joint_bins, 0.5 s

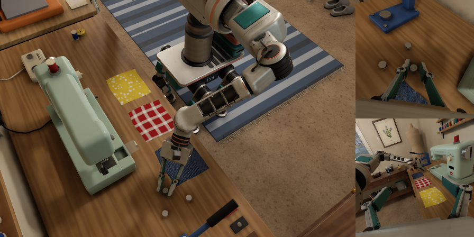R joints 44 32 -14 137 -109 72 -29, 466 -46 268, 17 98 -12, 98 -18 -10, 144. L joints -33 111 22 96 -144 49 71, 674 679 28, 58 40 -72, 56 -83 0, 29. Torso joints 172. Camera 838 980 1014, -31 -45 -84, -84 55 2

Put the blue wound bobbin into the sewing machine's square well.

128 128 128 128 128 128 128 255 137 129 126 131 133 134 121 21 128
